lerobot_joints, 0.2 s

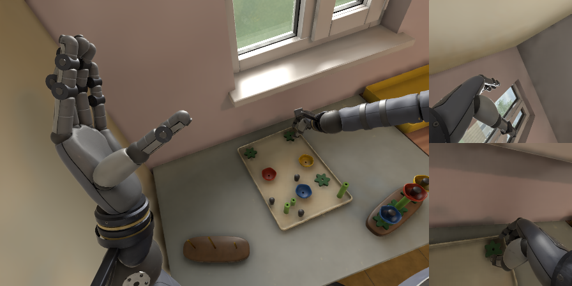R joints 50 45 -87 72 14 -37 123, 629 -312 45, 29 32 -90, 75 -67 0, 26, tips 15 18 124, 15 75 125, 7 43 74, -10 41 66, -21 39 60. L joints 13 12 6 138 99 -17 29, 401 171 682, 5 -80 60, -71 -45 -55, 96, tips 15 12 123, 21 -106 124, 4 -106 125, -13 -107 122, -28 -104 102. Torso joints 828. Camera 193 171 811, 59 -20 -78, -50 -85 -17
{"right_j1.pos": 49.7, "right_j2.pos": 44.5, "right_j3.pos": -87.2, "right_j4.pos": 72.2, "right_j5.pos": 13.6, "right_j6.pos": -36.9, "right_j7.pos": 123.1, "right_grip.pos": 27, "right_thumb_x.pos": 15.2, "right_thumb_y.pos": 17.9, "right_thumb_z.pos": 124.4, "right_index_x.pos": 15.2, "right_index_y.pos": 75.2, "right_index_z.pos": 125.3, "right_middle_x.pos": 6.6, "right_middle_y.pos": 43.4, "right_middle_z.pos": 74.5, "right_ring_x.pos": -9.6, "right_ring_y.pos": 40.6, "right_ring_z.pos": 66.1, "right_little_x.pos": -21.4, "right_little_y.pos": 39.0, "right_little_z.pos": 59.8, "left_j1.pos": 12.9, "left_j2.pos": 12.4, "left_j3.pos": 6.1, "left_j4.pos": 138.1, "left_j5.pos": 99.1, "left_j6.pos": -16.5, "left_j7.pos": 28.9, "left_grip.pos": 100, "left_thumb_x.pos": 15.1, "left_thumb_y.pos": 12.0, "left_thumb_z.pos": 123.1, "left_index_x.pos": 21.1, "left_index_y.pos": -105.7, "left_index_z.pos": 124.2, "left_middle_x.pos": 4.0, "left_middle_y.pos": -106.2, "left_middle_z.pos": 125.3, "left_ring_x.pos": -12.5, "left_ring_y.pos": -106.9, "left_ring_z.pos": 121.5, "left_little_x.pos": -28.1, "left_little_y.pos": -104.4, "left_little_z.pos": 102.2, "t1.pos": 827.9}

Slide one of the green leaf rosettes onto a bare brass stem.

{"right_j1.pos": 48.4, "right_j2.pos": 41.1, "right_j3.pos": -86.4, "right_j4.pos": 67.5, "right_j5.pos": 12.1, "right_j6.pos": -35.9, "right_j7.pos": 123.9, "right_grip.pos": 22, "right_thumb_x.pos": 15.2, "right_thumb_y.pos": 22.9, "right_thumb_z.pos": 124.4, "right_index_x.pos": 15.2, "right_index_y.pos": 71.2, "right_index_z.pos": 125.3, "right_middle_x.pos": 6.5, "right_middle_y.pos": 44.1, "right_middle_z.pos": 74.6, "right_ring_x.pos": -9.7, "right_ring_y.pos": 40.7, "right_ring_z.pos": 66.1, "right_little_x.pos": -21.0, "right_little_y.pos": 38.4, "right_little_z.pos": 59.7, "left_j1.pos": 12.9, "left_j2.pos": 12.4, "left_j3.pos": 6.1, "left_j4.pos": 138.1, "left_j5.pos": 99.1, "left_j6.pos": -16.5, "left_j7.pos": 28.9, "left_grip.pos": 100, "left_thumb_x.pos": 15.0, "left_thumb_y.pos": 12.0, "left_thumb_z.pos": 123.1, "left_index_x.pos": 21.1, "left_index_y.pos": -105.6, "left_index_z.pos": 124.2, "left_middle_x.pos": 4.0, "left_middle_y.pos": -106.2, "left_middle_z.pos": 125.3, "left_ring_x.pos": -12.6, "left_ring_y.pos": -106.9, "left_ring_z.pos": 121.5, "left_little_x.pos": -28.1, "left_little_y.pos": -104.4, "left_little_z.pos": 102.2, "t1.pos": 827.9}
